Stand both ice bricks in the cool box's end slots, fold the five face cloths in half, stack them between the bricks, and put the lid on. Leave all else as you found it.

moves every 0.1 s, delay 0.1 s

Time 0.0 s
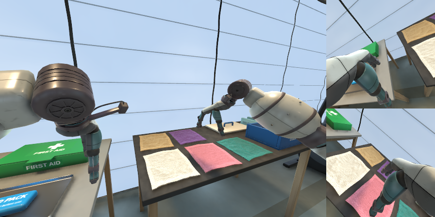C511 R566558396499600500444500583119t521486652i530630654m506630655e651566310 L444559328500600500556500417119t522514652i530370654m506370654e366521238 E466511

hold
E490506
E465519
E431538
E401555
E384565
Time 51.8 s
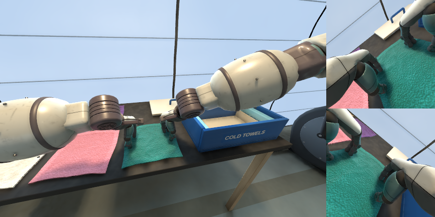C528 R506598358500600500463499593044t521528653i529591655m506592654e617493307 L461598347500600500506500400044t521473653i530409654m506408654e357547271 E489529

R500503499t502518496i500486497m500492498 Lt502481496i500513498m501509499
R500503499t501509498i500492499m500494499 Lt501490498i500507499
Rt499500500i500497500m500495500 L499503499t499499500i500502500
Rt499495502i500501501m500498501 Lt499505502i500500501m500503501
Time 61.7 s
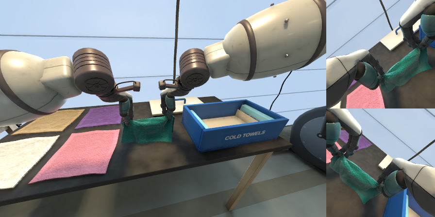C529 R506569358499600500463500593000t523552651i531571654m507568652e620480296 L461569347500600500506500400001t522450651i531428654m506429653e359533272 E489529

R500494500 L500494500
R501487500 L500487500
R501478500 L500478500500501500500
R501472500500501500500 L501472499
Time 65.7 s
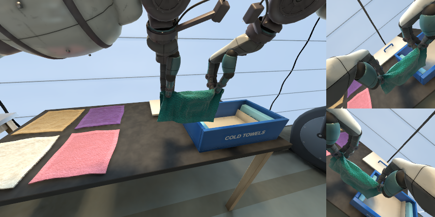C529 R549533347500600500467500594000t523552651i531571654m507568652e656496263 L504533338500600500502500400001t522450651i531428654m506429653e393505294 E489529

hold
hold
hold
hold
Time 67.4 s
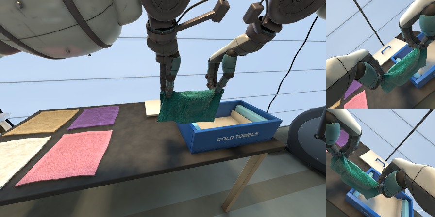C529 R549533347500600500467500594000t523552651i531571654m507568652e658496263 L504533338500600500502500400001t522450651i531428654m506429653e395505294 E489529

B500464500
B500462500
B500460500
B500460500
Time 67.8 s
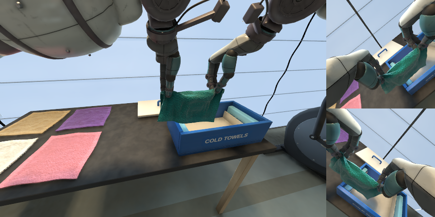C529 R549533347500600500467500594000t523552651i531571654m507568652e658496263 L504533338500600500502500400001t522450651i531428654m506429653e395505294 E489529

B500460500
B499461500
B499463500
B500465500
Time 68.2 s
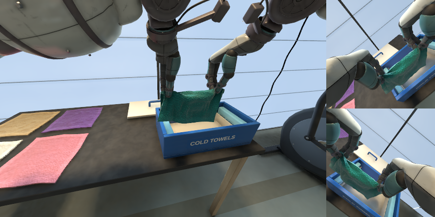C529 R549533347499600500467500594000t523552651i531571654m507568652e657496263 L504533338500600500502500400001t522450651i531428654m506429653e395505294 E489529

L499500499 B500468500
B500471500
B500475500
B500479500
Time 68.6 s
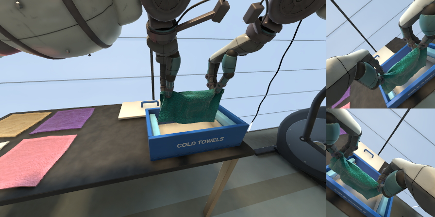C529 R549533347499600500467500594000t523552651i531571654m507568652e655496263 L504533338500600500502500400001t522450651i531428654m506429653e393505293 E489529

B500483500
L499500500 B500488500
B500494500
hold
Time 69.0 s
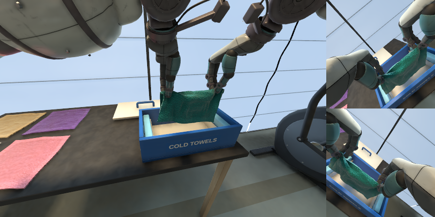C529 R549533347499600500467500594000t523552651i531571654m507568652e655496263 L504533338500600500502500400001t522450651i531428654m506429653e393505294 E489529

hold
hold
hold
hold
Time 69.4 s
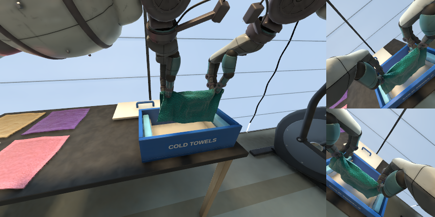C529 R549533347500600500467500594000t523552651i531571654m507568652e656496263 L504533338500600500502500400001t522450651i531428654m506429653e393505294 E489529

hold
hold
hold
hold
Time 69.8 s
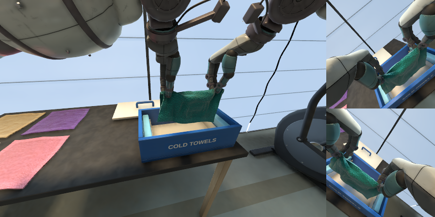C529 R549533347500600500467500594000t523552651i531571654m507568652e656496263 L504533338500600500502500400001t522450651i531428654m506429653e393505294 E489529

hold
hold
hold
R501500496 L501500496
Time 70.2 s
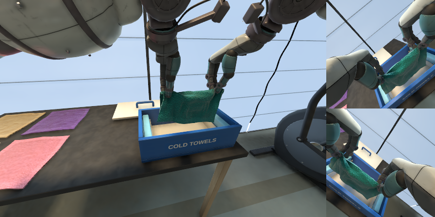C529 R549533347500600500467500594000t523552651i531571654m507568652e656496263 L504533338500600500502500400001t522450651i531428654m506429653e393505294 E489529

R502500491 L502500491
R503500485 L503500485
R504501481 L504501481500501500500
R505502479500501500500 L505502479
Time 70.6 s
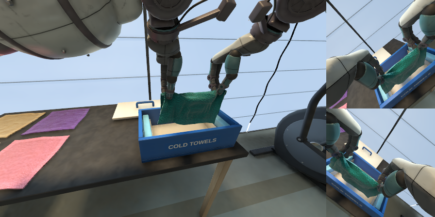C529 R550533343499600500467500594000t523552651i531571654m507568652e657498261 L505533334500600500502500400001t522450651i531428654m506429653e393505293 E489529

R505504479 L505504480
R504506481 L504508482
R503510483 L503512484499501501500e499500500
R502514488 L502516489
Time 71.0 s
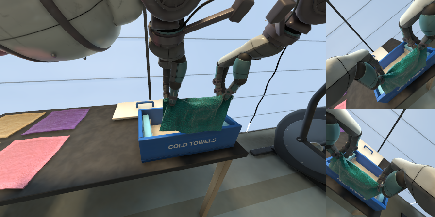C529 R552535335499600500467500595000t523552651i531571654m507568652e661503258 L507536326500600501502501400001t522450651i531428654m506429653e393504294 E489529

R501518493 L501518494
R501521496 L501521497
R501522498 L501522498
R500521499 L500521499
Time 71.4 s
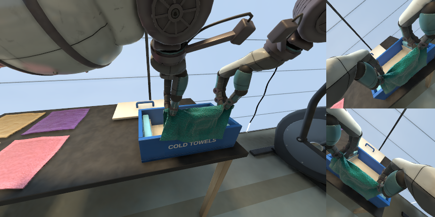C529 R553542332500600500468500595000t523552651i531571654m507568652e663508256 L507543323499600500501500400001t522450651i531428654m506429653e393507294 E489529

R500521500 L500521501
R499521501 L499521502e498510502
R500521503 L499521504e497508501
R499521505 L499520505
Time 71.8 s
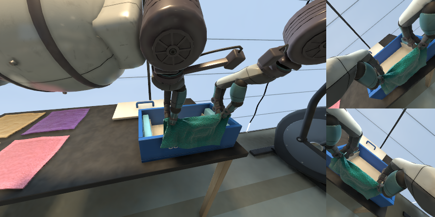C529 R552552332500600500468500595000t523552651i531571654m507568652e664513257 L507553324499600500501500400001t522450651i531428654m506429653e393512296 E489529

R499520506e500508505 L499520506
R498518510 L498517510
R497515514 L497515514
R496513517 L496513516
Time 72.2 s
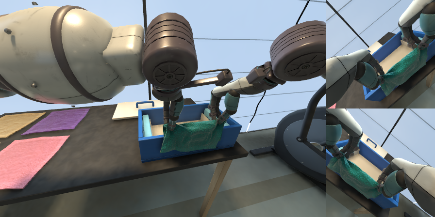C529 R552559336500600500468500595000t523552651i531571654m507568652e663514259 L507560328499600500501500400001t522450651i531428654m506429653e391517297 E489529

R496513517 L496512517
R497511517 L496511518
R497512517 L497513517
R497513516 L497514516
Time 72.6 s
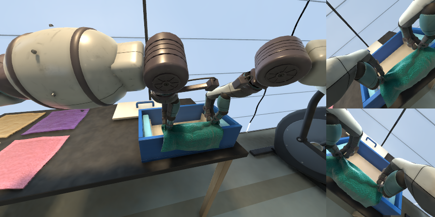C529 R550564343500600500468500595000t523552651i531571654m507568652e662511263 L505564334499600499501499400001t522450651i531428654m506429653e391520297 E489529

R497513517 L496513516e495507499
R497513517 L496512517
R497513516 L496512516
R497511513 L497511513
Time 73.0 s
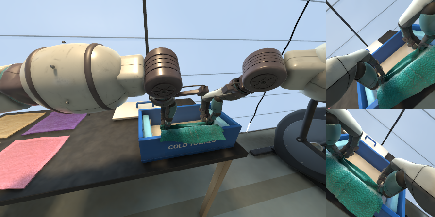C529 R549570350500600500468500595000t523552651i531571654m507568652e658507268 L504571342499600499501499400001t522450651i531428654m506429653e390525298 E489529

R498508509 L498508509
R499503505 L499504505
hold
hold
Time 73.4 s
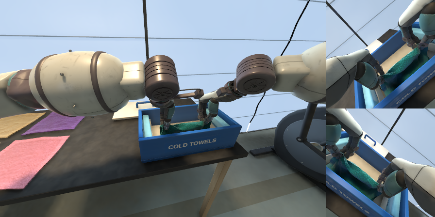C529 R548572353500600500468500595000t523552651i531571654m507568652e657507270 L503573344499600500501500400001t522450651i531428654m506429653e389527297 E489529

hold
hold
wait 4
R500502502 L500502502
R500504505 L499504505
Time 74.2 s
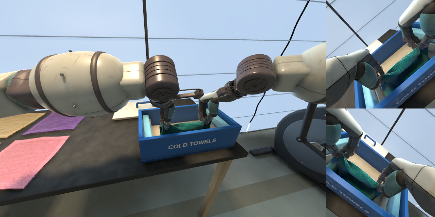C529 R548572353500600500468500595000t523552651i531571654m507568652e657507270 L503573344499600500501500400001t522450651i531428654m506429653e389527298 E489529

R499508509 L499508508
R498510511 L499510511
R498511511 L499511511
R499510511 L498510511e498504500
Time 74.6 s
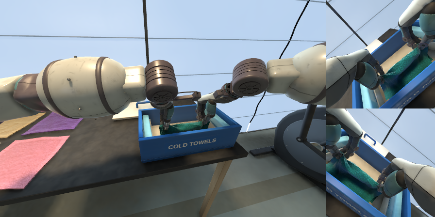C529 R548576357500600500468500595000t523552651i531571654m507568652e655505273 L503577348499600499501499400001t522450651i531428654m506429653e390530298 E489529

R499510511 L498510511e498504500
R498510511 L498510512e498504500
R498510511 L499510511
R498510512 L498511511
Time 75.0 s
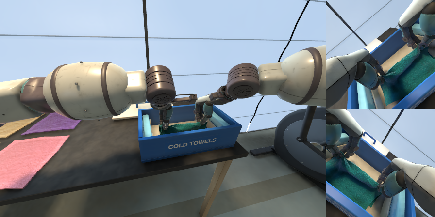C529 R547580361500600500468500595000t523552651i531571654m507568652e652505276 L502580353499600500501500400001t522450651i531428654m506429653e390531298 E489529

R498511511 L498511511
R498511511 L498511511
R498511511 L498511511
R498511511 L498511511
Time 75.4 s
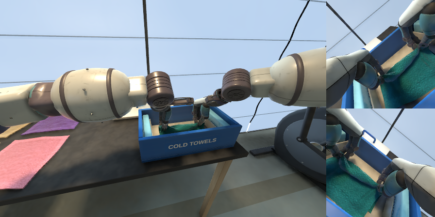C529 R546584366500600500468500595000t523552651i531571654m507568652e650504279 L502584357499600499501500400001t522450651i531428654m506429653e390533299 E489529

R498511510 L497511510
R498511510 L498511510
R498511510 L498511510
R498511510 L498511510
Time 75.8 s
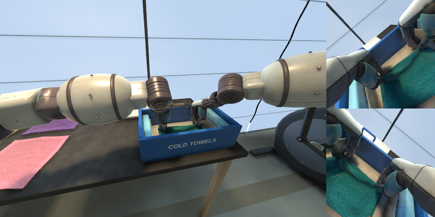C529 R545589370500600500468500595000t523552651i531571654m507568652e647503284 L501589362499600499501499400001t522450651i531428654m506429653e390537299 E489529

R499509508 L498510508
R499507506 L499507506e500501500
L500503503501500499500
R500502501
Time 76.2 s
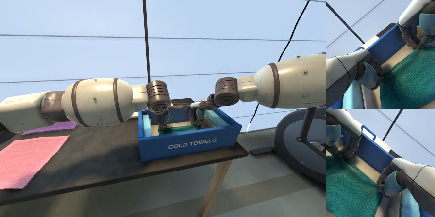C529 R545592373500600500468500595000t523552651i531571654m507568652e645504286 L500592364500600500501500400001t522450651i531428654m506430653e390538299 E489529

L499501501500500500500t503473488
hold
Lt502479492i498516494m500507497
R500500500
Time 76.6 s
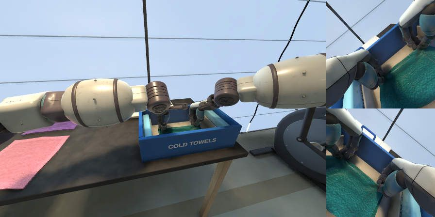C529 R545592373500600500468500595000t523552651i531571654m507568652e645504286 L500593365500600500501500400001t522450652i531428654m506430653e390539299 E489529

hold
Lt502485495i499513496m501505498
Rt502522491i498480492m500494498 Lt501492497i499508497m501503499
R500500499t500511496i498488496m500498500 L500500499t500495498i500506498m500502499
R501499499t499496501i499499499m499504501 Lt500496499m500502500
R501499498t499491502i499502500m499505502 L500500498t500499500i500503499m499500500
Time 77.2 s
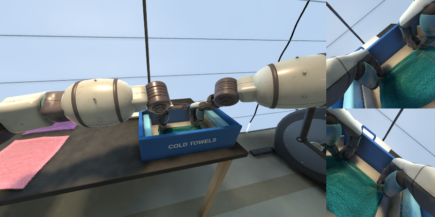C529 R545592373500600500468500595000t522552651i530571655m506568653e645504286 L500592364500600500501500400003t522452652i530428654m506429654e390539299 E489529

Rt499489502i500503500m500506502 L500499498t500505501i500498500m500497500
R500500498t499490501i500505500m500505501 Lt500507501i500497500m500496500
R500499499t500495500i500503500 L500499499t500507501
R500499499t500497500i500504500m500504500 L501500498t500508500i499496500m500496500
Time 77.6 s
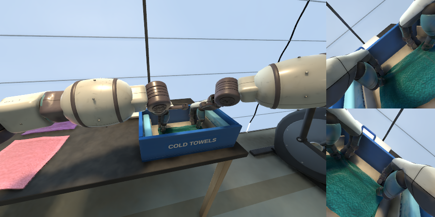C529 R545592372500600500468500595014t521540653i530575654m506575655e646504285 L500592364500600500501500400011t522457653i530426654m506426654e390538299 E489529

R500499499 Lt500503500i499498500m500498500
R500499498t500496500i500504500m500504500 L501499498t500505500i500495500m500495500
L500499499t500503500
hold
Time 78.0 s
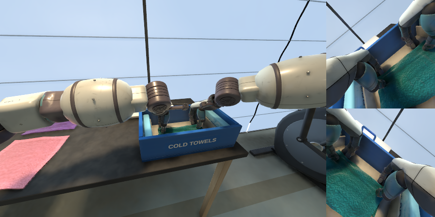C529 R545592372500600500468500595021t521537653i530579654m506579655e646504285 L500592363500600500501500400021t521463653i530421654m506421654e390538299 E489529

hold
hold
R500496500e502503499 L500496500
R501490499t500499500i500501500m500501500 L500490499t500501500i500499500m500498500
R501484498 L501483498
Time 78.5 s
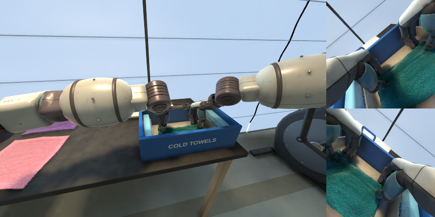C529 R545590371500600500468500595024t521536653i530580654m506580655e647504284 L500590363500600500501500400025t521464653i530419654m506420654e390537299 E489529

R501480497i500502500m500502500 L501479497t500502500i500499500m500497500
R500478497i500501500 L501478497m500499500e500486499
R501478497t501499500i500501500 L500479497i500499500e501485499
R501482497 L501482497
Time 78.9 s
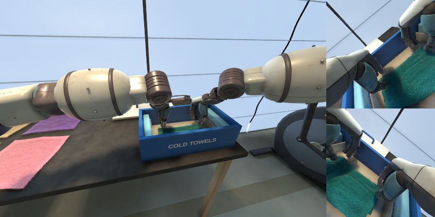C529 R545581370500600500468500595027t521535653i530582654m506582655e648502281 L500582362500600500501500400028t521466653i530418654m506417654e390533299 E489529

R500487498 L501486498
R500493499 L500493499
hold
L500501500
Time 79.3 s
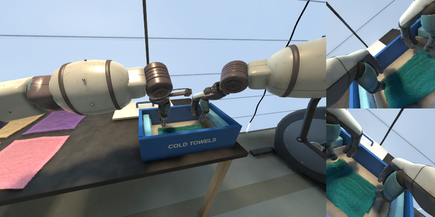C529 R546578370500600500468500595028t522534653i530582654m506582655e648501280 L501578361500600500501500400028t521466653i530418654m506417654e390531299 E489529

hold
hold
hold
R500503498502500501500m500499500
R499506496504500501500t500505499i500497499m500498499
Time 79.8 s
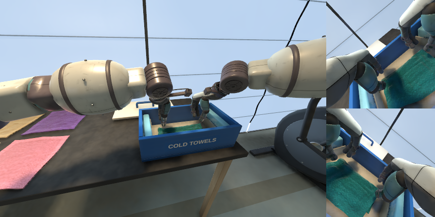C529 R546578370500600500468500595028t522534653i530582654m506582655e648501280 L501578361500600500501500400028t521466653i530418654m506417654e390531299 E489529

R500509494506499501500t500500501i500499500m500498500
R499511493507499501500t500503500i500497500m500496500
R499513492508499502500t500502501i500497501m500496501
R499514493509498502500t500504500i500495500m500495500
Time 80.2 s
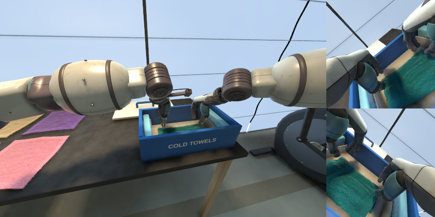C529 R545581368498600509467491594022t522536653i530580654m506579655e651505278 L501578361500600500501500400028t521466653i530418654m506417654e390531299 E489529

R500514494509498502500t500504500i500495500m500494500
R500514494508499501500t500505500i500495500m500495500
R499514496505499501500i500495500
R499514497t500501499i500499499m500498499
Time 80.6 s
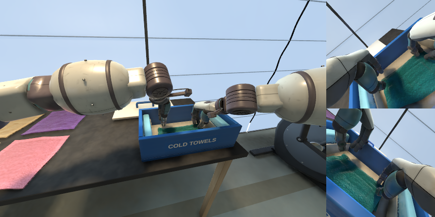C529 R545588366496598521466479591010t522542653i530573655m506572655e656514276 L501578361500600500501500400028t521466653i530418654m506417654e390531299 E489529

R500512499t500508498i500495499m500497499
R500509499t499501500i500499500m500499500
Ri500501500
Rt500506498i500496498m500498499
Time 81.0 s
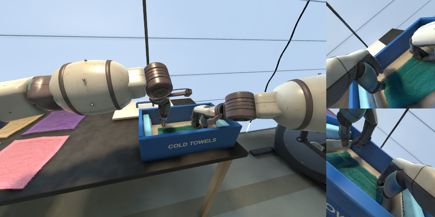C529 R545592365496598521465479591005t521545653i530571654m506570654e656515276 L501578361500600500501500400028t521466653i530418654m506417654e390531298 E489529

Rt500500501i500501501m500501500
Rt500499501i500501501
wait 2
R500501500t500499500
hold
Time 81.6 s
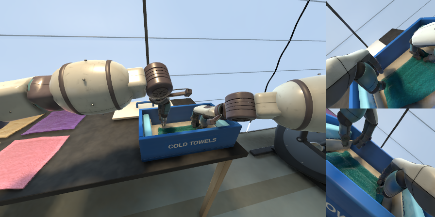C529 R545592365495598521465479591005t521545653i530571654m506571654e656515276 L501578361500600500501500400028t521466653i530418654m506417654e390531299 E489529

hold
hold
R500501500
hold
hold
Rt500499500
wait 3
R500501500
R500502501
R500502502t500499501
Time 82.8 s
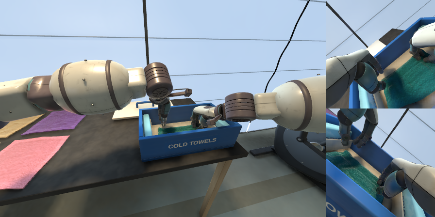C529 R545592365496598521465479591005t521545653i530571654m506571654e656515277 L501578361500600500501500400028t521466653i530418654m506417654e390531299 E489529

R500501503
R500500504
R500500505
R501500506
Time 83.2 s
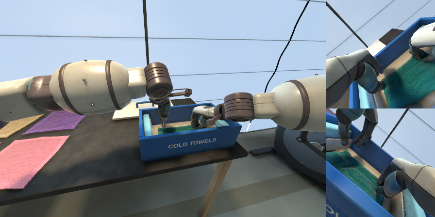C529 R545592366496598521465479591007t521543654i530571654m506571654e655515278 L501578361500600500501500400028t521466653i530418654m506417654e390531299 E489529

R501500506t500501499
R500500505
R500500505
R500500505t500502499
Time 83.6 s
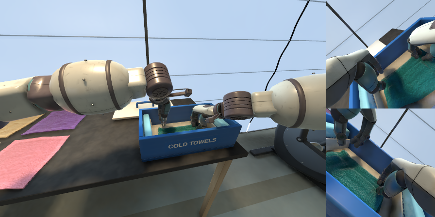C529 R545592368495598521465479591007t522543653i530571654m506571654e654514278 L501578361500600500501500400028t521466653i530418654m506417654e390531299 E489529

R500500504
hold
R500500501
Rt499501500
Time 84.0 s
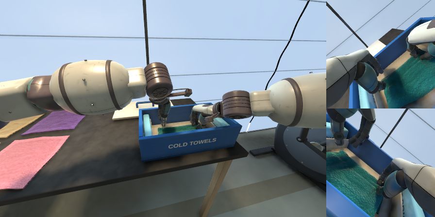C529 R545592370495598521465479591006t522545653i530571654m506571654e654513279 L501578361500600500501500400028t521466653i530418654m506417654e390531299 E489529

hold
R500497500t499499500i500501500m500501500
R500491500
R501487499499497499500t500497500i500503500m500503500
R501487497498492498500
R501490496497487498500t500497500i500503500m500503500
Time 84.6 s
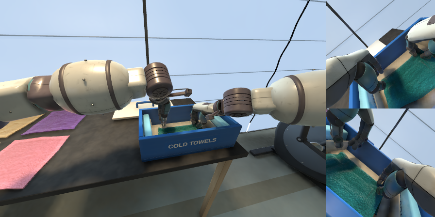C529 R545589369496598521464479591008t521544653i530572654m506573654e654512278 L501578361500600500501500400028t521466653i530418654m506417654e390531298 E489529

R500494496496484498500
R500495496495482497500t500498500i500502500m500502500
R499496497495481497500m500501500
R498496496495481497500t500498500i500502500m500502500e497493501
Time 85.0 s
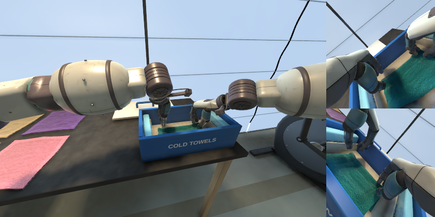C529 R545586367496599514442486580015t521541653i530576654m506576654e654508275 L501578361500600500501500400028t521466653i530418654m506417654e390531299 E489529

R498498495495482497500m500501500
R499498495495482497500t500498500i500502500m500502500 L500500500
R499499495495481497500
R498499494495481497500t501498500i500502500m500502500
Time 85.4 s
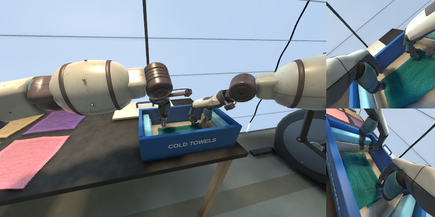C529 R544584365497600507423493563019t521539653i530578654m506578654e653507277 L501578361500600500501500400028t521466653i530418654m506417654e390531299 E489529

R498499494495481497500i500501500
R498500492496481498500t500498500i500501500
R499500491497481499500m500501500
R500500490498481500500i500501500m500501500
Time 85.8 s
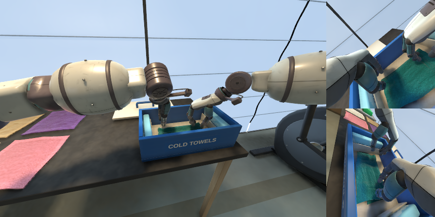C529 R544584362500600502410499543022t521537653i530579654m506579654e652509279 L501578361500600500501500400028t521466653i530418654m506417654e390531298 E489529

R500501488499481500500i500501500m500501500
R500502487500481500500t500499500i500502500m500501500
R500503486500481500500i500501500m500501500
R501503486499481500500t500498500i500501500m500502500
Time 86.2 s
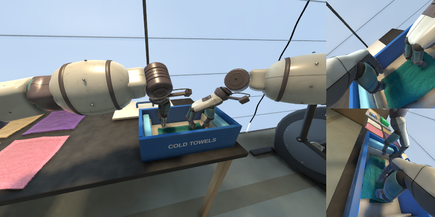C529 R544585358500600501402500518024t521536653i530580654m506580654e652512281 L501578361500600500501500400028t521466653i530418654m506417654e390531299 E489529

R502504485499480499500m500501500
R502505485499482499500i500501500m500501500
R502508485499484500500
R502511488499489500500
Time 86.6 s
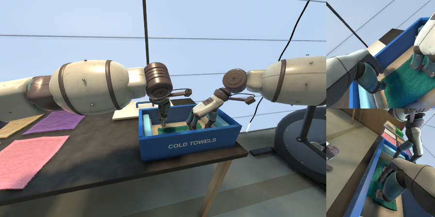C529 R544586351500600501400500491027t521534653i530581654m506582654e651515283 L501578361500600500501500400028t521466653i530418654m506417654e390531298 E489529

R502513492499494500500
R501511495
R500505498500500500500
R500501499
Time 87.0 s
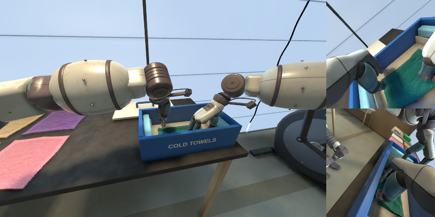C529 R545591348500600500402500480027t521534653i530582654m506582654e652517284 L501578361500600500501500400028t521466653i530418654m506417654e390531298 E489529

hold
hold
R500502500
R500504499
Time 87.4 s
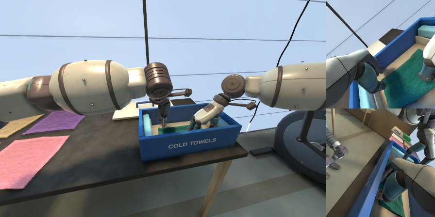C529 R545591347500600500402500480027t521534653i530582654m506582654e652517284 L501578361500600500501500400028t521466653i530418654m506417654e390531299 E489529

R500506499
R500505499
R500503499499500500500
hold
